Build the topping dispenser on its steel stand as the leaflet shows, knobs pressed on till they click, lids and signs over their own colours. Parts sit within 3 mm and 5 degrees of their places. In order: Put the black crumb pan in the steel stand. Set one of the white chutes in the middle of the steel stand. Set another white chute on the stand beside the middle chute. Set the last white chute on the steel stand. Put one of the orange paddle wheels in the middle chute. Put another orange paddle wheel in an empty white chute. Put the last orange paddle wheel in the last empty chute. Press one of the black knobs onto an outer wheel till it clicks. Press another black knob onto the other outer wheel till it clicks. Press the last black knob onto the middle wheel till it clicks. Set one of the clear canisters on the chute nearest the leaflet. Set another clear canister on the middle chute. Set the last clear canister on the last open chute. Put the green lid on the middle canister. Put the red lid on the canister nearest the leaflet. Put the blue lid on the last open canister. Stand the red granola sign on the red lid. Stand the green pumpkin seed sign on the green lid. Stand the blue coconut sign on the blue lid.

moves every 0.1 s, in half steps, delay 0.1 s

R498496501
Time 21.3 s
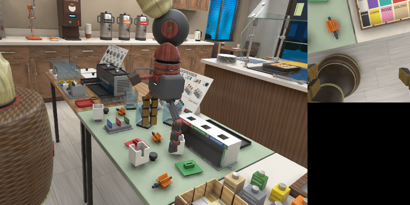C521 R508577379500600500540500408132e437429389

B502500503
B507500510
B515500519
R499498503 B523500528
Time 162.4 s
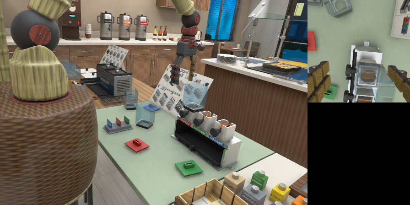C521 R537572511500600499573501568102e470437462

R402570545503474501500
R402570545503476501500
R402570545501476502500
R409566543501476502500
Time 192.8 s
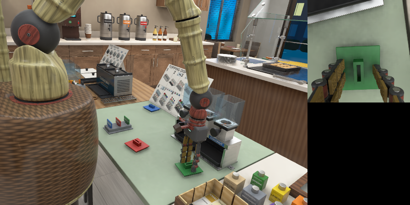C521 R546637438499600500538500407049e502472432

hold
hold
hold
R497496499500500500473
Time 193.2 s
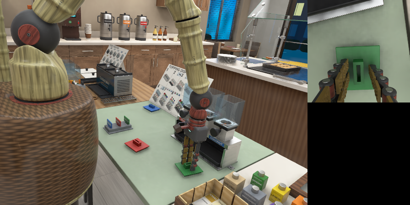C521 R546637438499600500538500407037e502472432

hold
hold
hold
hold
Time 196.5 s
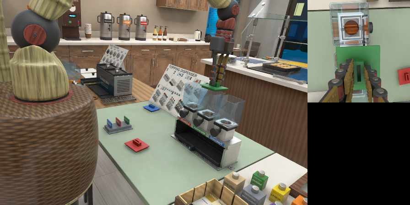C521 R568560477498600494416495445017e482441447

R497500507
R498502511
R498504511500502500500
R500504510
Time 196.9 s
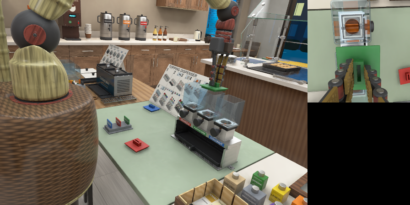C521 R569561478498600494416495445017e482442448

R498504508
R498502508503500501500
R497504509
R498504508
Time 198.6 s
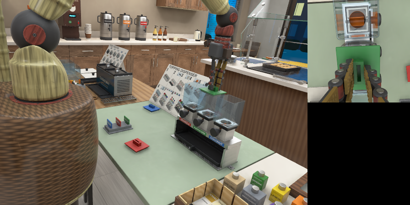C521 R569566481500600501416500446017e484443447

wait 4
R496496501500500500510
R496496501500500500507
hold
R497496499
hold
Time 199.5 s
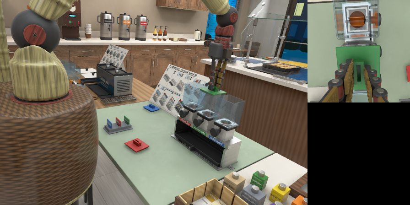C521 R569566481500600501416500446017e483443447

hold
R497486499
R494462499
R479450498
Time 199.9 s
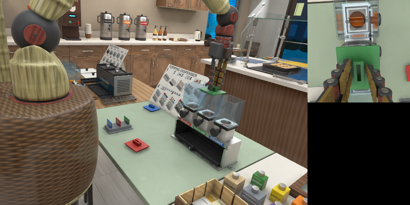C521 R569565481500600501416500446026e483443447

R449462496500498500500
R415494493498494501500
R393528493500492500500
R381550492500492500500
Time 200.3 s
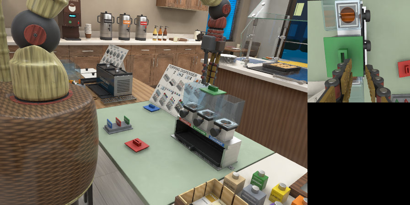C521 R558561480500600501417500444024e475436445

R377560490498494501500
R378560489498494501500
R379562491500494500500
R382566491501492502500
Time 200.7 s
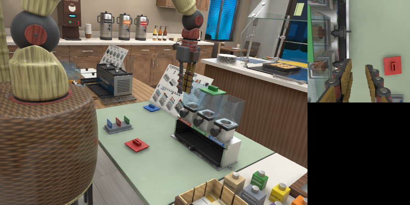C521 R533573478500600500420500440024e465431445

R384570490501492502500
R389576491500494500500
R397584491500494500500
R404592491
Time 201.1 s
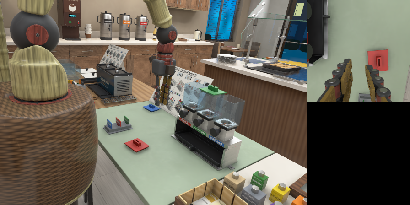C521 R511589477501600500423501436024e459431446

R414600491499496503500
R428606491501496502500
R447610493500496500500
R465600495
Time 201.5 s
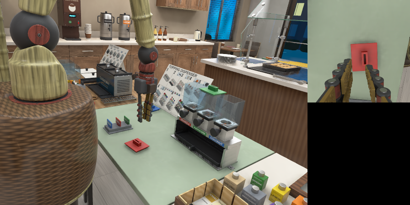C521 R494610476500600500425500434024e463440454

R482578498502498499500
R493552497
R498528497
R498512497
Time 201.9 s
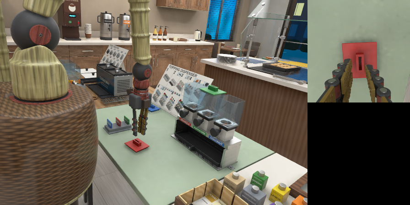C521 R491626476500600500426500433024e470453461

hold
hold
hold
hold
hold
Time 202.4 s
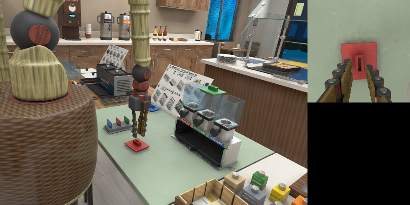C521 R490627475500600500426500433024e471455462

R503498498
hold
hold
hold
R495520496500500500512
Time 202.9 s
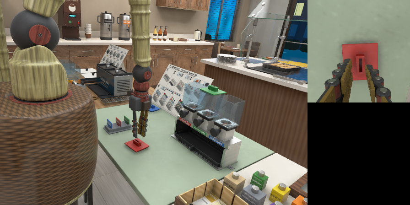C521 R491627475500600500426500433024e471455462

R492542496
R492552496
R498542497
R498524497
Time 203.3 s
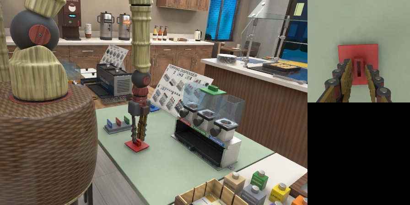C521 R490634475500600500426500433026e475461464

hold
hold
hold
hold
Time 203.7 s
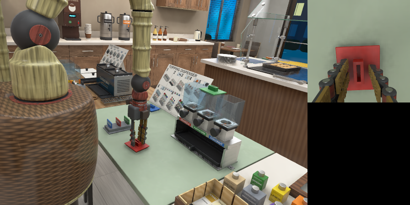C521 R490637475500600500426500433036e476464465

hold
R499496498500500500473
R499496498
hold
hold
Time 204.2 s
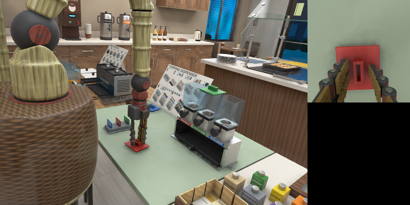C521 R490637475500600500426500433036e476464465

hold
hold
hold
hold
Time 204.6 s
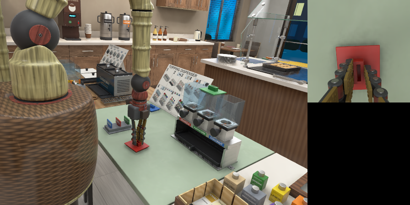C521 R490637475500600500426500433018e476464465

hold
hold
R503484498
R509458499500502500500
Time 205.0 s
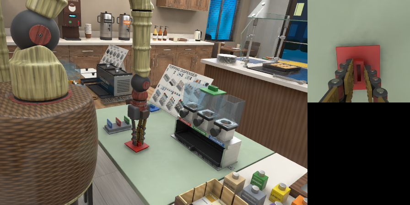C521 R490637475500600500426500433017e476464465

R521426502
R538400506498504501500
R552386508497506502500
R559380508497508502500
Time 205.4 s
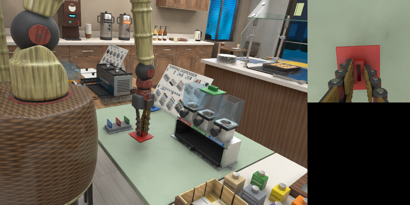C521 R496621476501600500425500434017e471453460

R562380509497508502500
R562382509496508501500
R564382512496506501500
R565384514496506501500
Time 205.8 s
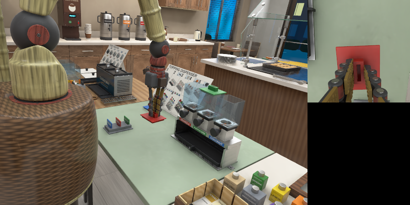C521 R508598478500600498421498439017e464439452

R570386517497506502500
R575392521497506502500
R581398527496506501500
R588406532496506501500
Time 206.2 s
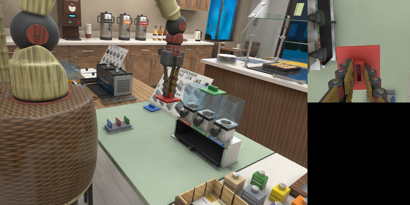C521 R523575482499600496419496442017e460431448

R595418539497506499500
R601432547
R597454550499504498500
R586476548
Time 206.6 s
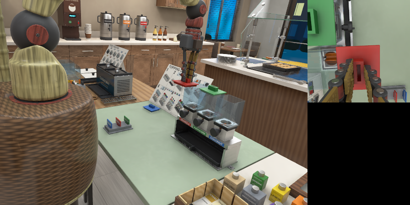C521 R542560490498600494417495445017e465432450

R563494539
R537504526
R515504511
hold
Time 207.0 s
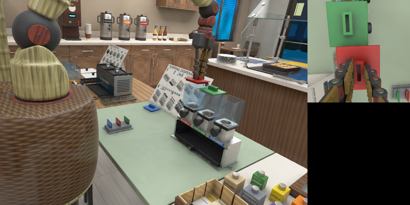C521 R554560497498600493416495446017e474438455

hold
hold
hold
hold
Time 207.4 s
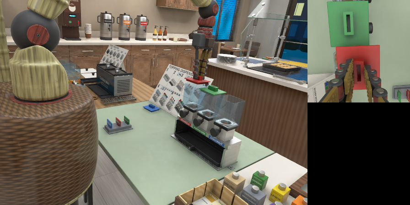C521 R554560497499600494416496446017e474439455

hold
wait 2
R496498501
R498502504
R498504508
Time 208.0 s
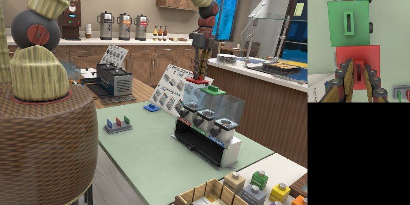C521 R554560498499600494416496446017e474439455

R501506509499498503500
R498504508
R500506507
R500504507
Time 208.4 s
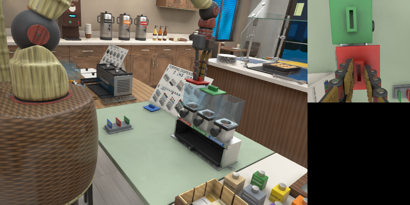C521 R555562499497600493417494445017e476441457

R498504508
R498504508
R498504508
R500504507
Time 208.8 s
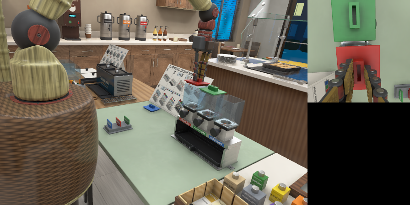C521 R555563501497600493417494445017e477442458

R499504506
R497502499502500499500
R497502495504500499500
R497502495506500498500
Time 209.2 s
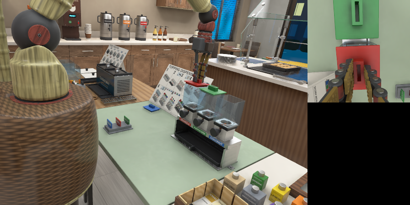C521 R555565503498600494417494445017e477443459

R497504495508500497500
R497504495508500497500
R498502494506500498500
hold
